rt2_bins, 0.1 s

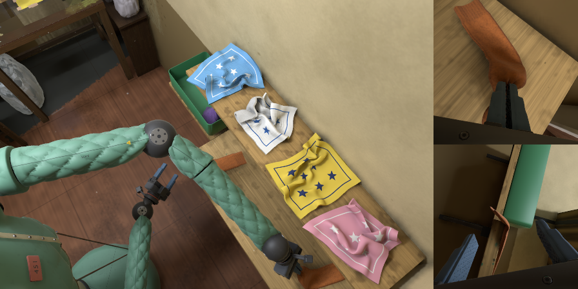R 604 180 775, 89 46 0, -23 44 87, 80. L 796 -442 868, 26 -50 -82, -89 -46 0, 3. Base. Camera 525 -362 2079, 23 37 -90, 83 -55 -2

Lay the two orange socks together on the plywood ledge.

0 128 128 128 128 128 128 70 128 130 128 128 128 128 255 128 128 128
